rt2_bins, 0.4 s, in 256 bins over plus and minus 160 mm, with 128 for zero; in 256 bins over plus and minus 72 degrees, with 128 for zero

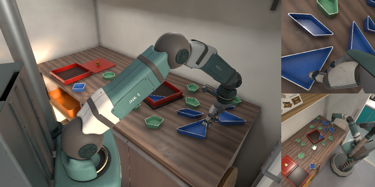R 603 88 60, -46 -39 -80, 61 51 -60, 0, tips 49 40 121, 21 48 122, 5 41 64. Base. Camera 97 -377 640, 27 79 -56, 95 -32 1

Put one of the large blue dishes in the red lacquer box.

0 128 128 123 128 128 128 255 128 128 128 128 128 128 128 128 128 128 128 128
